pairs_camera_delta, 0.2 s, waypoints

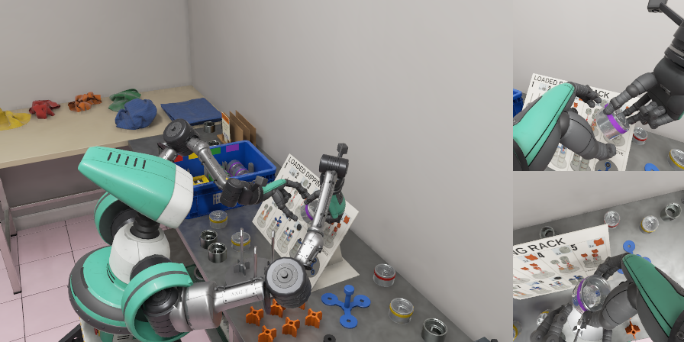R 180 113 1408, -54 37 76, 76 61 23, 60, tips 14 9 125, 24 84 125, 6 85 125, -10 42 56, -22 42 51. L 126 102 1406, 75 62 24, -39 70 -60, 74, tips 15 -3 124, 23 -91 125, 7 -91 125, -10 -40 66, -22 -39 59. Base. Camera 1059, 1 -87 -49

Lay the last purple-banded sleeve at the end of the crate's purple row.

R: position x=-1 y=-1 z=-1 rotation rx=+0.0 ry=+0.0 rz=+0.1 grip=-14 thumb thumb_x=+2 thumb_y=+19 thumb_z=-2 index index_x=-1 index_y=-11 index_z=-1 middle middle_x=+0 middle_y=-10 middle_z=-2 ring ring_x=+0 ring_y=+0 ring_z=+0 little little_x=+0 little_y=+0 little_z=+0 | L: position x=-2 y=+1 z=+1 thumb thumb_x=+0 thumb_y=+0 thumb_z=+0 index index_x=+0 index_y=+0 index_z=+0 middle middle_x=+0 middle_y=+0 middle_z=+0 ring ring_x=+0 ring_y=+1 ring_z=-1 little little_x=+0 little_y=+0 little_z=+0 | base forward=+0 left=+0 turn_left=+0.0
